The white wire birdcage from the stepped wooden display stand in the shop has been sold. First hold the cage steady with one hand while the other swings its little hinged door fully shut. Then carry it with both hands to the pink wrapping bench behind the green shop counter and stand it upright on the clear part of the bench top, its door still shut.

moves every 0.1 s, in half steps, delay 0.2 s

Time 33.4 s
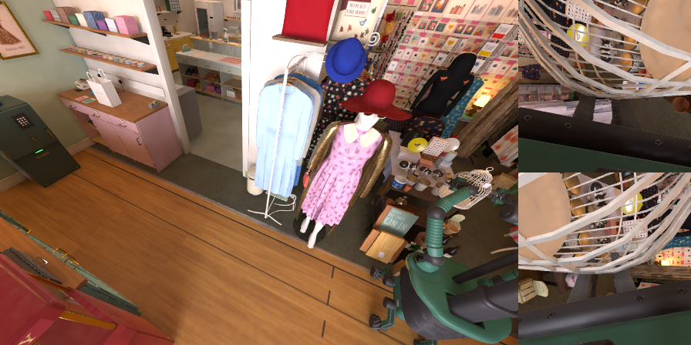C544 R963761498527548584513412546022e934743365 L905761521537548580478588458023e814753433

hold
hold
B498502499
B495504496
B491507493
B488510491
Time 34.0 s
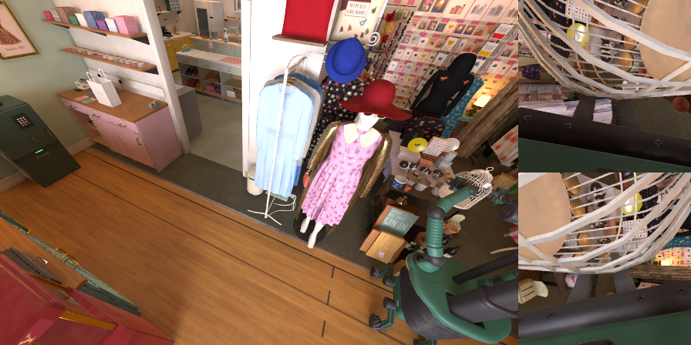C544 R963761497527548584513412546022e933743364 L905761520538548579477588458023e813753433

R469488504 B485514489
B482516487
B478519484
B475522481
B472524479
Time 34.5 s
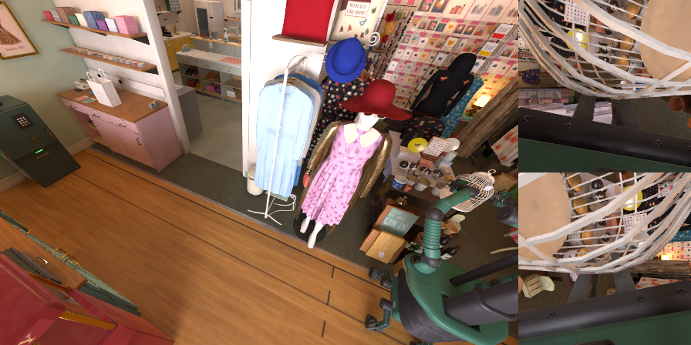C544 R959761488531548582515412545022e923743355 L902761514541548578476588459023e806753430

B469526477
B467529475
B464532473
B462534471
B459536470
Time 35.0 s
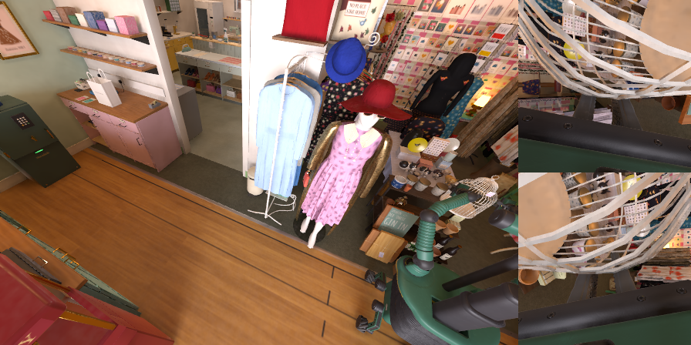C544 R949761467539548579519412543022e902743341 L895761498549548573472588462023e792753425

B457539468
B455541466
B453542464
B452543463
B450545462
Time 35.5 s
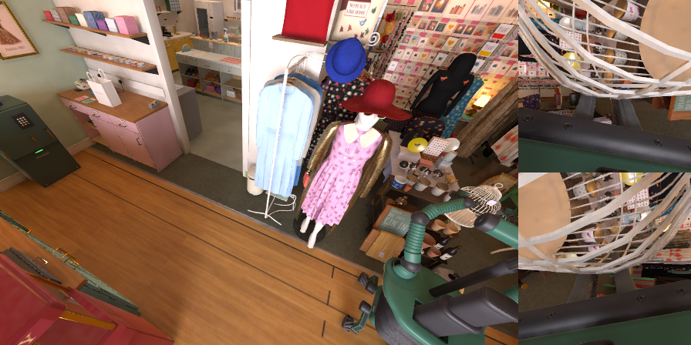C544 R935761445548547574524412541022e871743323 L884761482557548567468588465023e773753421

B449547461
B447548461
B446548460
B446549459
B445550458
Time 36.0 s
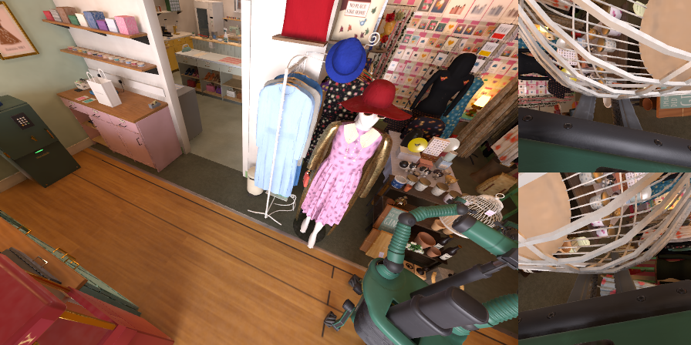C544 R912761419558547566530412537022e832743308 L868761463566548558463588470023e749753419

B445551458
B444551458
B444550457
B445550457
B445550458
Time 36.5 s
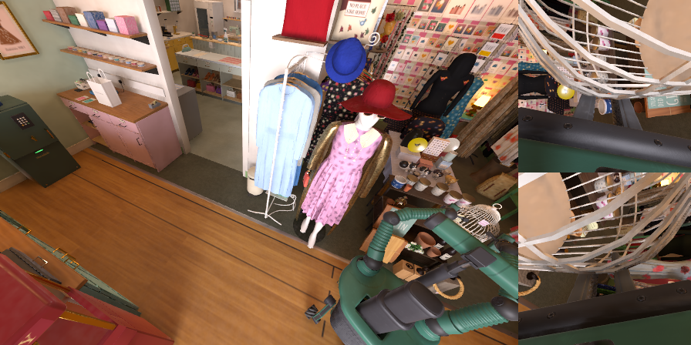C544 R885761394568547556535412532022e787743298 L848761445574548547458588477023e723753421

B445550459
L505490476 B446549459
B447548460
B448547461
B450546462
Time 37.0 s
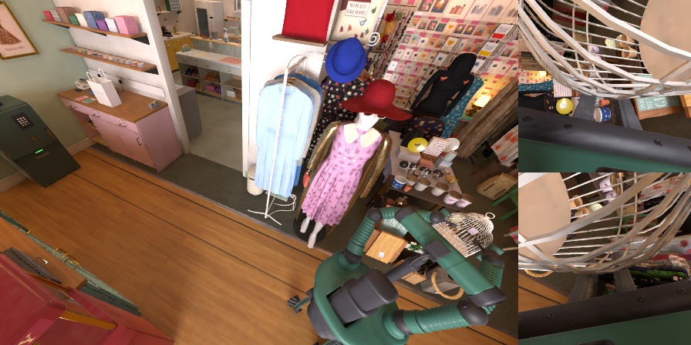C544 R854761375576547545540412526022e743743295 L826761431581548534455588484023e699753427

B451544463
B453543464
B454541465
B456539467
B459537469
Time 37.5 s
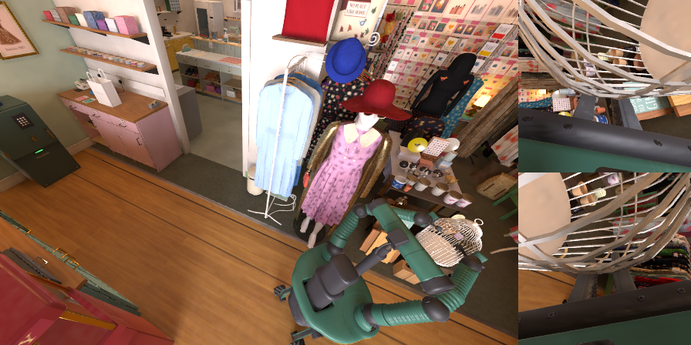C544 R822761362582547533543412519022e703743299 L802761421585548522453588490023e678753436

B461535470
B463533472
B466530474
B469528476
B471525479
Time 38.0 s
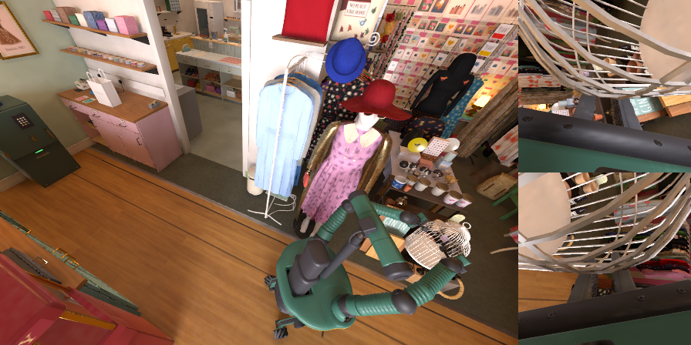C544 R800761356585547524545412515022e673743306 L787761417587548513453588495023e663753444

B474522481
B477520483
B480517485
B484514488
B487511490
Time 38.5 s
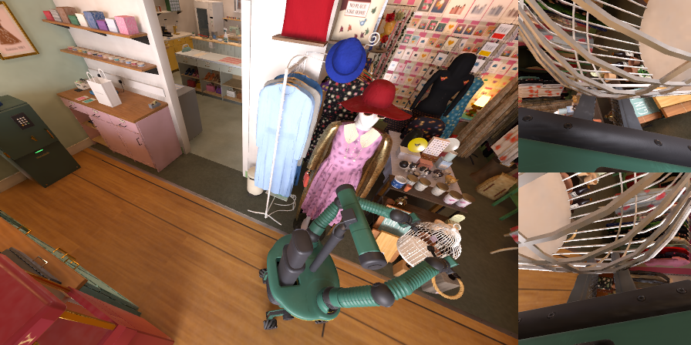C544 R784761353586547518546412512022e653743312 L775761415588548507452588498023e653753451

B490509493
B493506495
hold
B498501499
B496501499
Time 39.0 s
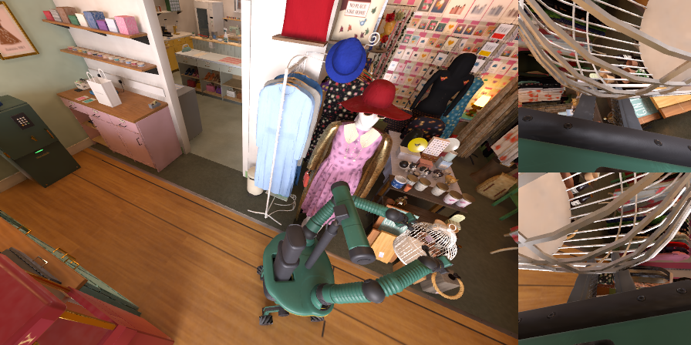C544 R778761352587547516546412511022e647743314 L771761415588548505452588499023e650753453

B491503497
B486505495
B481507493
B477509492
B473510491
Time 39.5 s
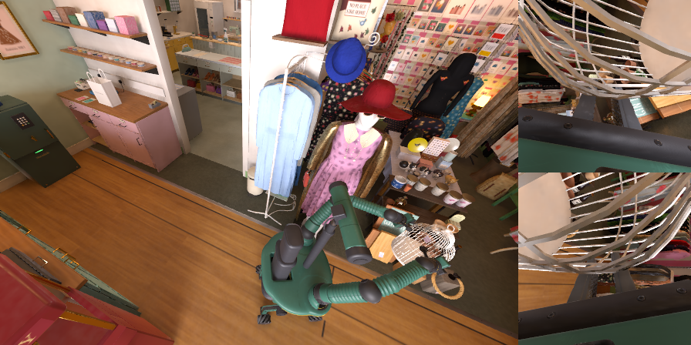C544 R771761351587547515547412510022e640743315 L765761413588548503452588501023e645753454

B469512489
B465513488
B461514487
B458516485
B454518483
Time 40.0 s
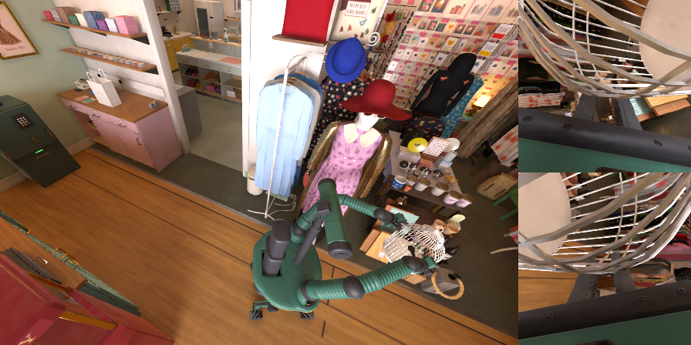C544 R751761349587547511547412508022e620743319 L747761412588548499452588503023e631753458

B451519483
B448520482
B445521481
B442522479
B440523479
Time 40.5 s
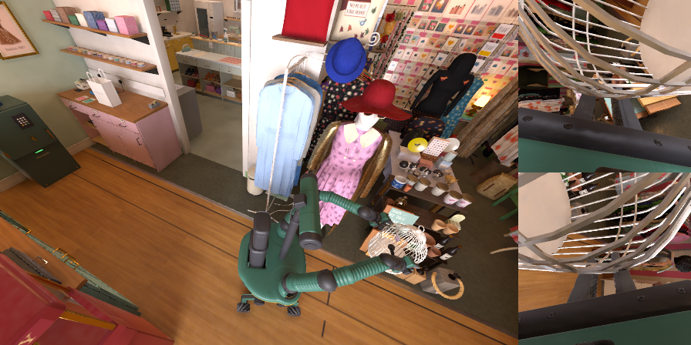C544 R724761348588547505547412505022e588743327 L724761411588548494453588506023e609753465

B438524478
B436525477
B434526477
B433526477
B432526476
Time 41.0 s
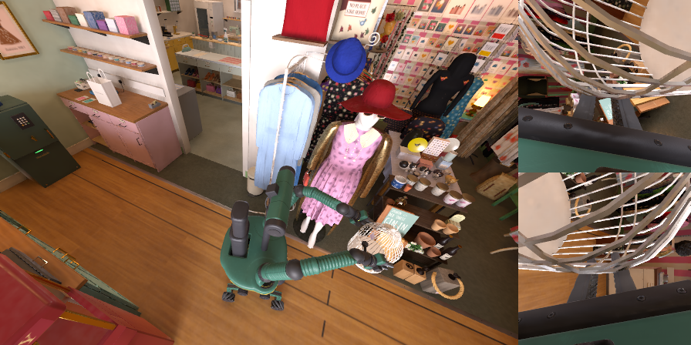C544 R682761350588547497547412500022e549743340 L688761412587548486453588510023e581753475

B431527475
B430527475
B430527475
B430527476
B430527476
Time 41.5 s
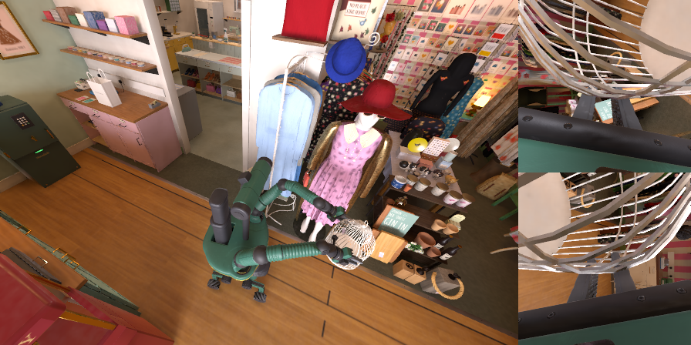C544 R641761355587547489547412496022e508743358 L653761416585548478455588514023e553753489

B431527476
B432526476
B434526476
B435525477
B436525478
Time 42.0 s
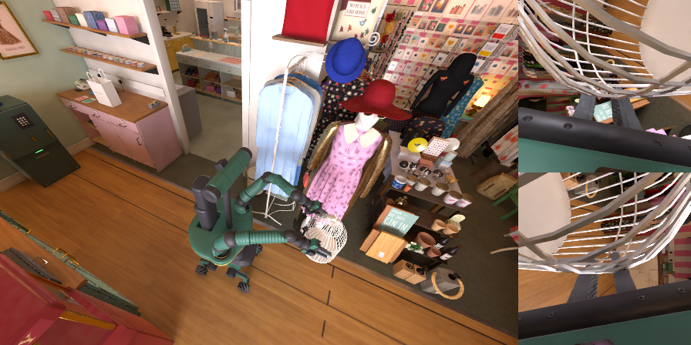C544 R601761364586547481547412492022e469743379 L619761424583548470456588518023e525753506

B438524478
B441523479
B443522480
B446521481
B449519482
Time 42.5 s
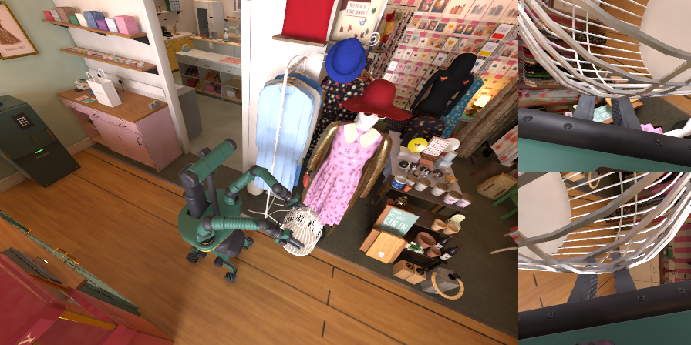C544 R567761375584547474546412488022e436743401 L589761434580548464458588522023e502753523

B452518483
B455517484
B459516485
B463514487
B466513488
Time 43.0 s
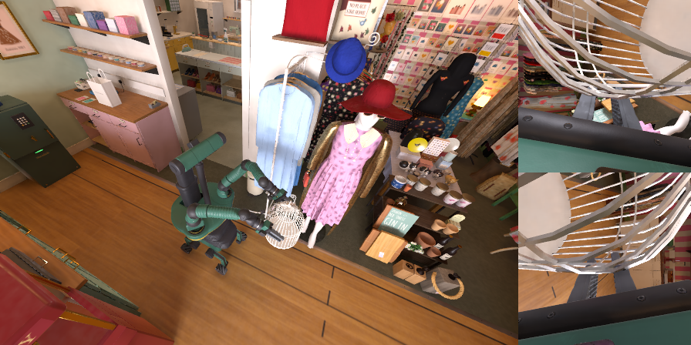C544 R542761385582547469545412485022e412743420 L568761443578548459459588524023e486753537

B470511490
B474509491
B479508492
B483506494
B488505496
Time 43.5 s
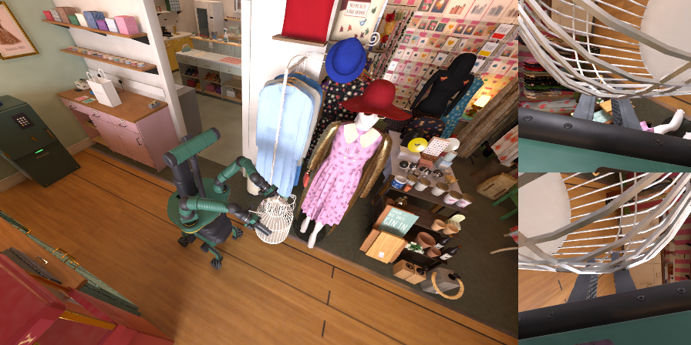C544 R528761392581547466544412484022e398743432 L556761448576548456460588526023e476753546

B492503497
hold
B498500500
B495499501
B491498501
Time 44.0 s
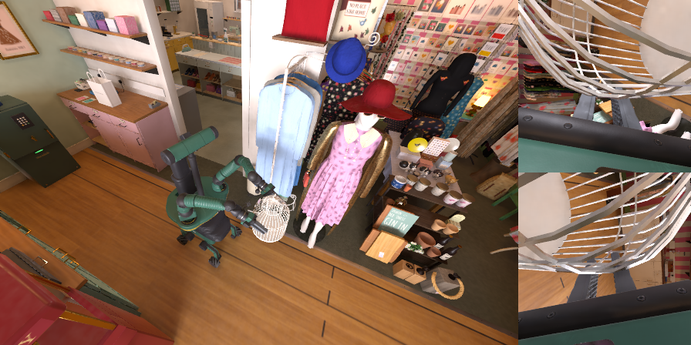C544 R525761393581548466545412483022e394743435 L553761449576548455460588526023e474753549

B487497502
B482497502
B478496502
B474495503
B471495503
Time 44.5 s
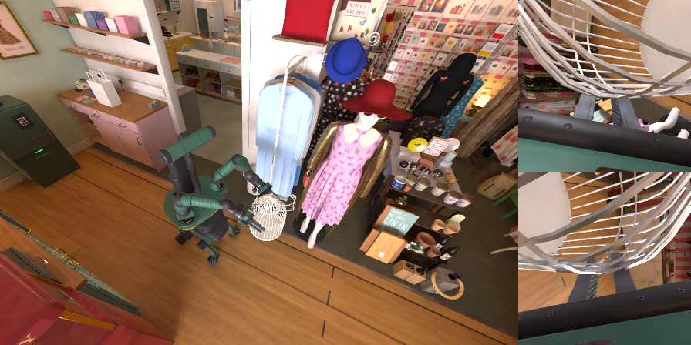C544 R518761397581548466545412484022e387743438 L546761453576548456460588526023e466753552

B467494504
B463493504
B459492504
B456492505
B453491506
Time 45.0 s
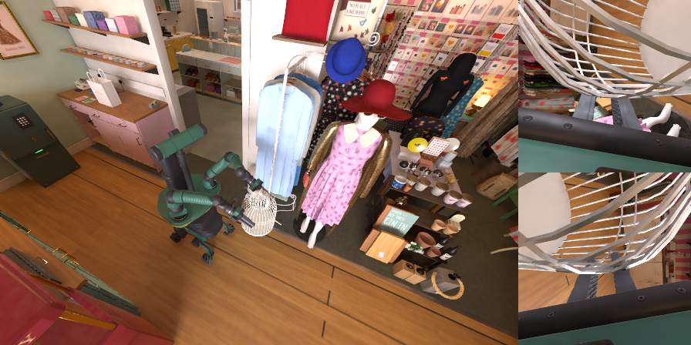C544 R499761406582548467545412484022e370743444 L527761463577548457459588525023e447753559

B449491506
B446490506
B444489506
B441489506
B438489506
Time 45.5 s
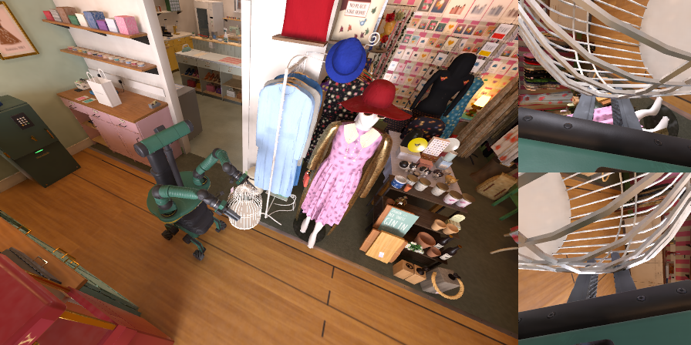C544 R477761417582547469545412485022e345743453 L503761474578548459459588524023e419753570

B436488507
B434487508
B433487508
B431487507
B429487507
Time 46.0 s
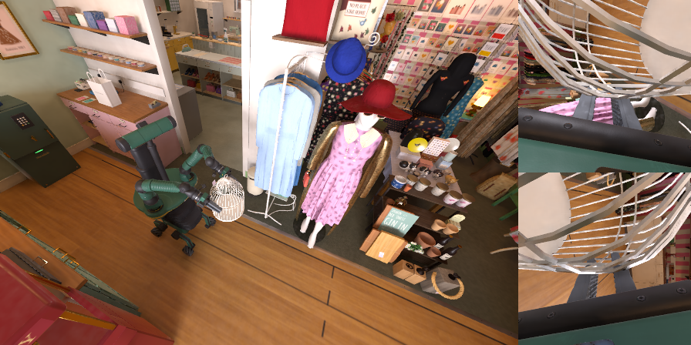C544 R445761431583547471546412486022e312743464 L470761489579548461458588523023e384753583

B428486508
B427486509
B427486508
B426486508
B426486508
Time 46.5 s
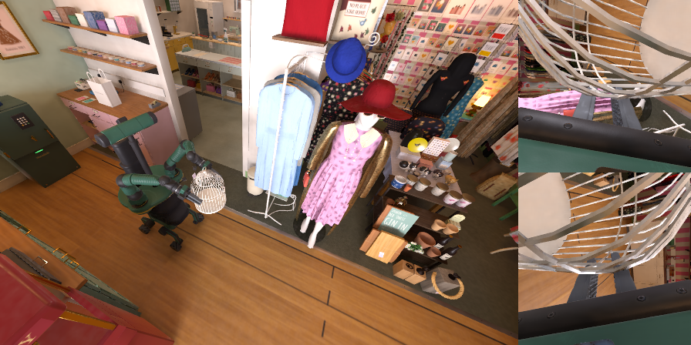C544 R410761446584547474546412488022e276743474 L433761505580548463458588522023e344753596

B426486508
B426486508
B426486508
B427486508
B428486508
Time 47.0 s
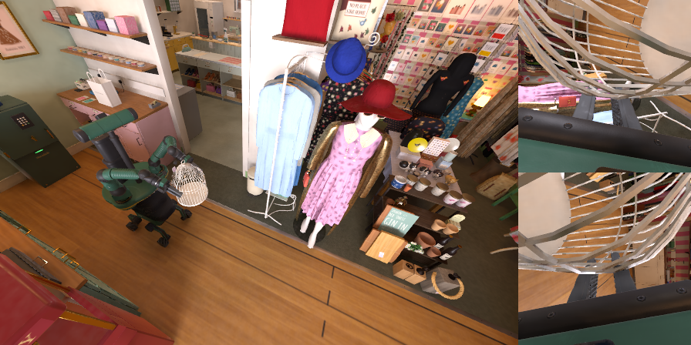C544 R373761460585547476546412489022e238743484 L394761519581548466457588521023e302753607

B429487508
B431487508
B433487508
B434487507
B436488507
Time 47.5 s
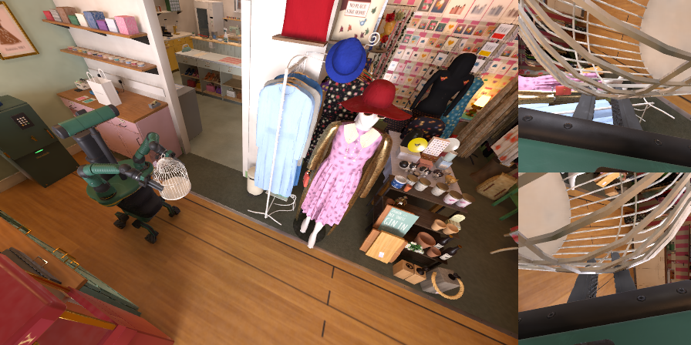C544 R338761473585547479547412491022e202743493 L357761532582548468457588519023e262753618

B438489507
B441489507
B443489506
B446490506
B449491505
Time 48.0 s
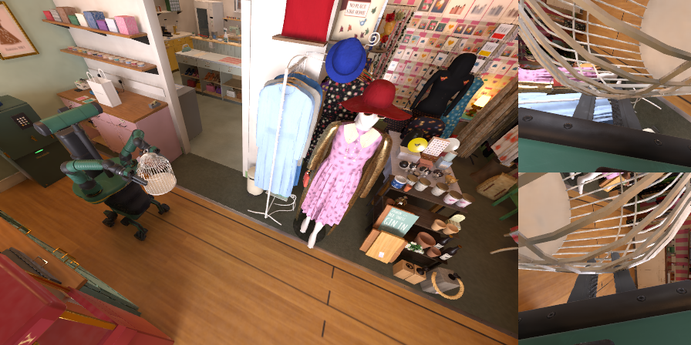C544 R304761483586547481547412492022e171743499 L321761543583548470456588518023e228753625

B453491505
B456491505
B459492505
B463493504
B466494504
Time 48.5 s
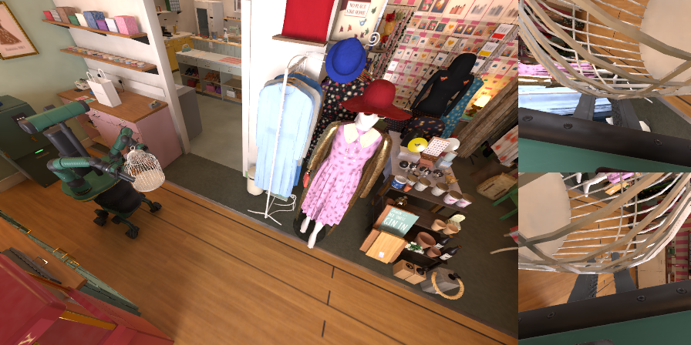C544 R283761489586547483547412493022e147743503 L299761550583548472456588517023e201753631

B470495503
B474495503
B478496502
B482497502
B487498502
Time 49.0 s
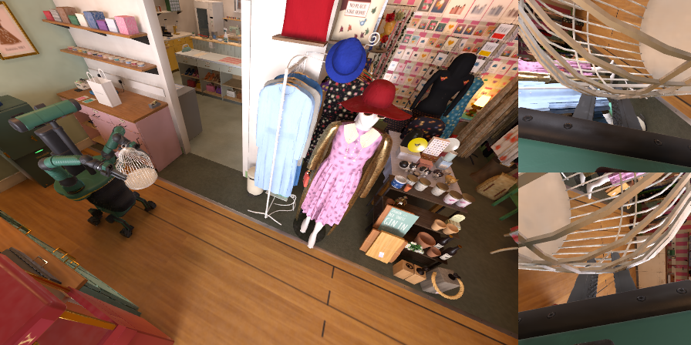C544 R268761493587547484547412493022e132743506 L283761554584548473455588517023e185753634

B491498501
B494499500
B498500501
B500501502
B499502504
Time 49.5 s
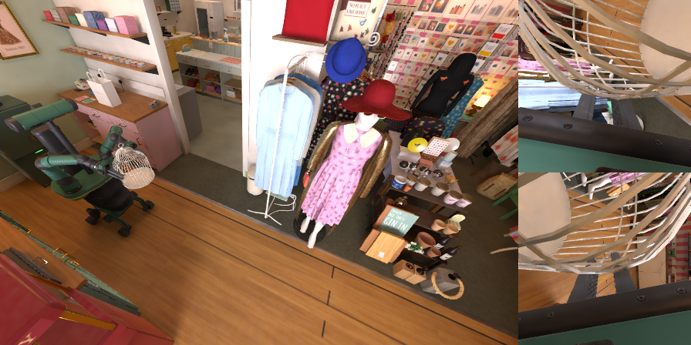C544 R263761494587547484547412493022e127743506 L279761555584548473455588517023e180753635

B498504507
B498505510
B497506512
B497507514
B496508515
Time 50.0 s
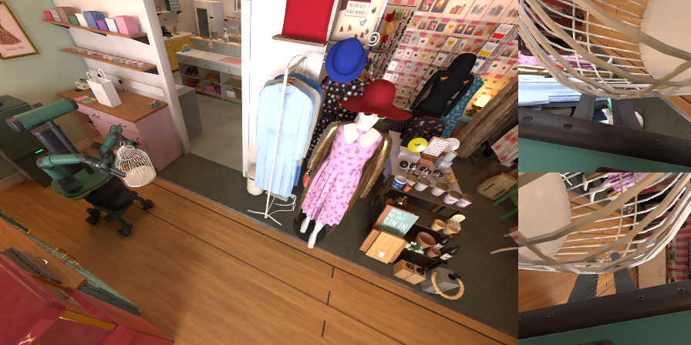C544 R266761503587548487547412495022e129743509 L279761564585548476455588515023e178753639

B496508516
B496508516
B496508516
B496508516
B496508516
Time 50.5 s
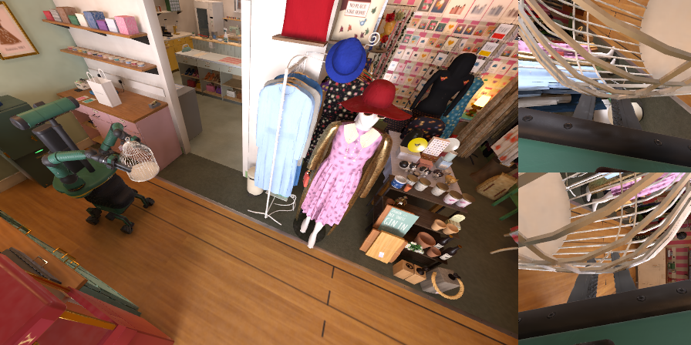C544 R270761518588548493548412498022e132743516 L279761580586548481454588512023e173753649

B497508515
B497507513
B497505511
B498504508
R496490526504498498500 B499503506
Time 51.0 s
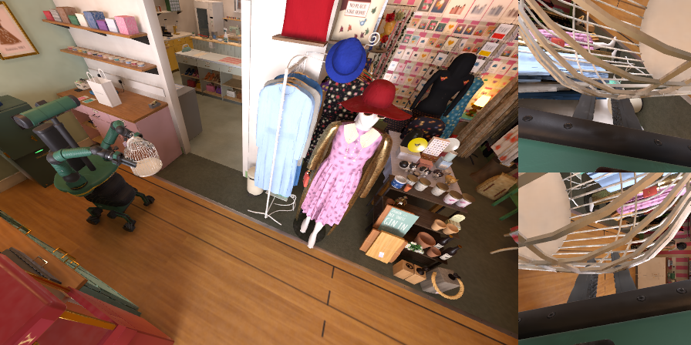C544 R272761530588548497548412500022e135743522 L279761592587548485453588510023e169753656

R497490525
B499501502
B499502502
B499503505
B499504507
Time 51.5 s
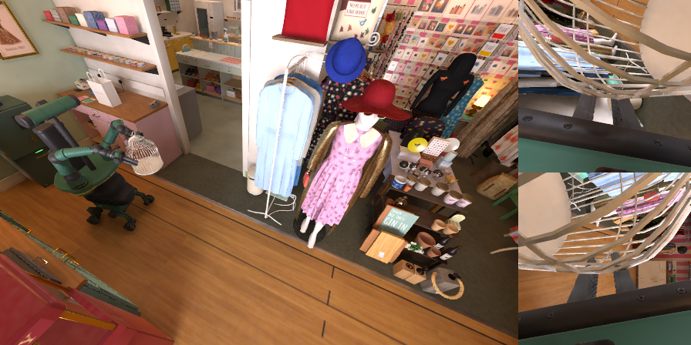C544 R272761533588548498548412501022e136743523 L278761595587548487453588510023e168753659

B498505510
B497506512
B496507514
B496508515
B496508516
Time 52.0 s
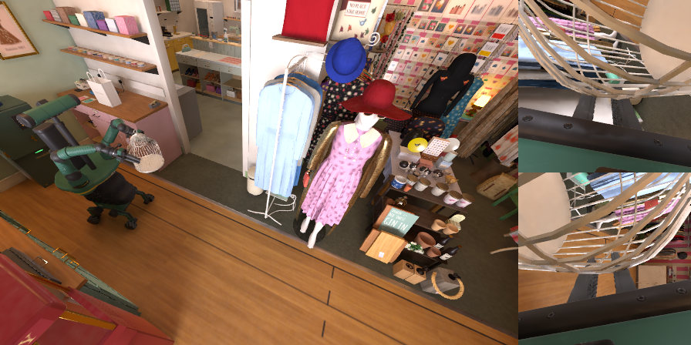C544 R274761544588548502548412503022e138743528 L277761607587548491453588507023e164753664

B496508517
B496508517
B496508516
B496508515
B497507513
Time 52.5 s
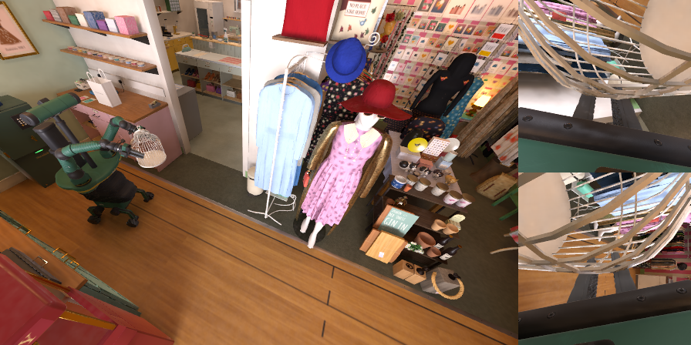C544 R275761560588548507547412506022e140743535 L274761623588548496453588504023e158753673

B497506511
B498505510
B498504507
B499502504
hold
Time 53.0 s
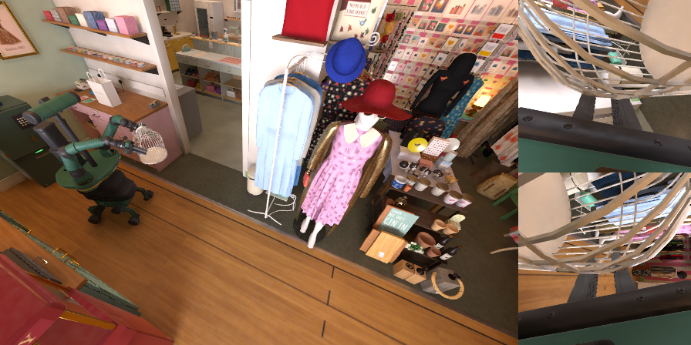C544 R275761570587548511547412508022e141743540 L272761632588548499452588503023e154753678

B500501502
B499502504
B498504507
B498505509
B497506511
